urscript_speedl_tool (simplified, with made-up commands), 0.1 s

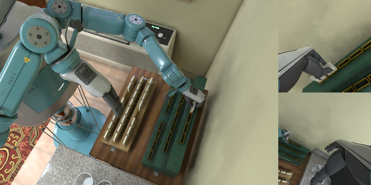R -107 512 244, 0 100 0, 80 0 -60, 96, tips 15 -12 123, 21 106 124, 4 106 125. L 236 898 387, 12 99 -4, -94 12 31, 0, tips 16 -38 124, 16 -57 125, 7 -45 62. Base. Camera 1148, -2 89 45, 100 2 0

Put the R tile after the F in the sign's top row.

right: speedl(in_tool([0.000, 0.000, 0.000, 0.00, 0.00, 0.00]), a=5)
right: rq_move(0)
right: set_thumb([0.000, 0.000, 0.000])
right: set_index([0.000, 0.000, 0.000])
right: set_middle([0.000, 0.000, 0.000])
left: speedl(in_tool([0.000, 0.000, 0.000, 0.00, 0.00, 0.00]), a=5)
left: rq_move(255)
left: set_thumb([0.000, 0.000, 0.000])
left: set_index([0.000, 0.000, 0.000])
left: set_middle([0.000, 0.000, 0.000])
set_base([0.000, 0.000, 0.00])
